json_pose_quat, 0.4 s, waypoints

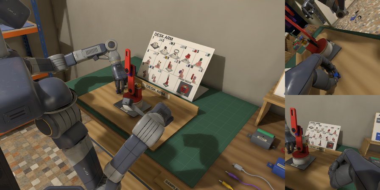R 381 -330 147, 29 54 -79, 95 -3 32, 0, tips 28 50 83, 16 54 126, 6 44 80, -10 40 74, -25 38 70. L 546 48 36, 0 0 -100, 31 95 0, 7, tips 15 -35 124, 24 -57 126, 6 -58 125, -10 -43 56, -22 -41 51. Base. Camera -115 -720 657, 63 56 -55, 68 -73 3
{"right": {"position": [0.381, -0.330, 0.147], "rotation": [0.083, -0.648, -0.691, -0.310], "gripper": 0.000, "thumb": [0.028, 0.050, 0.083], "index": [0.016, 0.054, 0.126], "middle": [0.006, 0.044, 0.080], "ring": [-0.010, 0.040, 0.074], "little": [-0.025, 0.038, 0.070]}, "left": {"position": [0.546, 0.048, 0.036], "rotation": [0.001, 0.159, 0.987, -0.002], "gripper": 0.007, "thumb": [0.015, -0.035, 0.124], "index": [0.024, -0.057, 0.126], "middle": [0.006, -0.058, 0.125], "ring": [-0.010, -0.043, 0.056], "little": [-0.022, -0.041, 0.051]}, "base": [0.000, 0.000, 0.000]}

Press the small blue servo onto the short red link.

{"right": {"position": [0.386, -0.338, 0.141], "rotation": [0.070, -0.661, -0.688, -0.292], "thumb": [0.021, 0.045, 0.081], "index": [0.017, 0.050, 0.125], "middle": [0.006, 0.043, 0.074], "ring": [-0.010, 0.040, 0.066], "little": [-0.022, 0.039, 0.060]}, "left": {"position": [0.546, 0.049, 0.038], "rotation": [-0.001, 0.152, 0.988, 0.001], "gripper": 0.000, "thumb": [0.016, -0.048, 0.121], "index": [0.023, -0.051, 0.124], "middle": [0.006, -0.053, 0.123], "little": [-0.021, -0.041, 0.051]}}
